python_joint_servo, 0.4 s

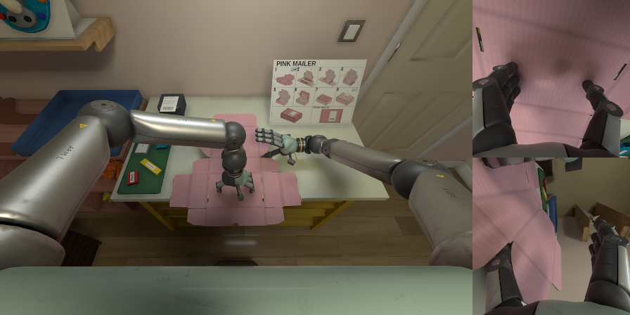R joints 56 35 -94 53 -1 68 53, 605 -98 98, 2 99 -10, 0 10 100, 126, tips 0 -76 144, 23 74 146, 0 74 146, -23 74 146. L joints 77 11 -106 92 -70 -17 90, 459 3 22, 6 -1 -100, -15 99 -2, 106, tips 0 63 145, 23 -61 147, 0 -61 146, -23 -62 146. Torso joints 795. Base. Head 0 55. Camera 128 -2 710, 57 0 -82, 0 -100 0
right.servo_j([0.975, 0.611, -1.649, 0.926, -0.009, 1.181, 0.918])
right.gripper.move(0.126)
right.move_thumb(0.000, -0.076, 0.144)
right.move_index(0.023, 0.074, 0.146)
right.move_middle(0.000, 0.074, 0.146)
right.move_ring(-0.023, 0.074, 0.146)
left.servo_j([1.349, 0.190, -1.856, 1.610, -1.230, -0.293, 1.563])
left.gripper.move(0.106)
left.move_thumb(0.000, 0.063, 0.145)
left.move_index(0.023, -0.061, 0.147)
left.move_middle(0.000, -0.061, 0.146)
left.move_ring(-0.023, -0.062, 0.146)
torso.move(0.795)
base.move(0.000, 0.000, 0.000)
head.move(-0.002, 0.960)

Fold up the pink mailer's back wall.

right.servo_j([0.976, 0.604, -1.649, 0.913, -0.010, 1.187, 0.920])
right.move_index(0.023, 0.073, 0.147)
right.move_middle(0.000, 0.073, 0.147)
right.move_ring(-0.023, 0.074, 0.147)
left.servo_j([1.323, 0.171, -1.859, 1.511, -1.215, -0.226, 1.488])
left.move_thumb(0.000, 0.062, 0.145)
left.move_ring(-0.023, -0.060, 0.146)
head.move(-0.003, 0.960)
